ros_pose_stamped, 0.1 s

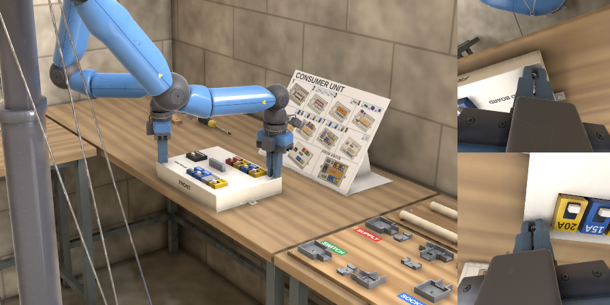R 572 -25 63, 0 0 -100, -75 67 0, 7. L 257 127 63, 0 0 -100, -1 100 0, 8. Base. Camera 233 -1941 850, 10 93 -35, 99 -11 0
right_pose: {position: {x: 0.5724, y: -0.0249, z: 0.0633}, orientation: {x: -0.408, y: 0.913, z: -0.001, w: 0.000}}
right_gripper: {position: 0.0075}
left_pose: {position: {x: 0.2575, y: 0.1271, z: 0.0625}, orientation: {x: -0.004, y: 1.000, z: 0.001, w: 0.000}}
left_gripper: {position: 0.0076}
base: {forward: 0.0000, left: 0.0000, turn_left: 0.000}

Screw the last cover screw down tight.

right_pose: {position: {x: 0.5727, y: -0.0239, z: 0.0630}, orientation: {x: -0.408, y: 0.913, z: -0.001, w: 0.000}}
right_gripper: {position: 0.0225}
left_pose: {position: {x: 0.2576, y: 0.1270, z: 0.0623}, orientation: {x: -0.001, y: 1.000, z: 0.001, w: 0.000}}
left_gripper: {position: 0.0176}
